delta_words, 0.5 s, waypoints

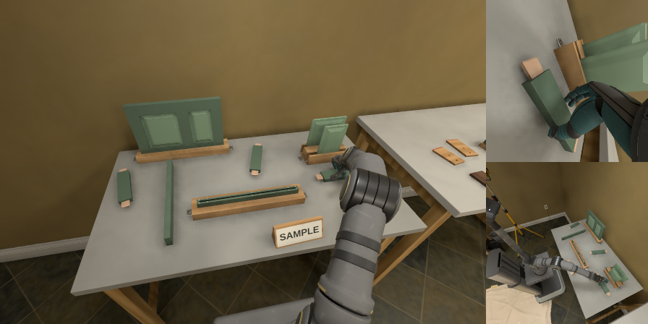R 395 641 638, 40 91 8, -19 0 98, 54, tips 13 7 105, 18 73 106, 4 73 105. Base. Camera 663, 0 68 74, 100 0 0

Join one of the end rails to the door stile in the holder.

R left 1 down 7 close 5t500502500i500497500m500496500 B500500500
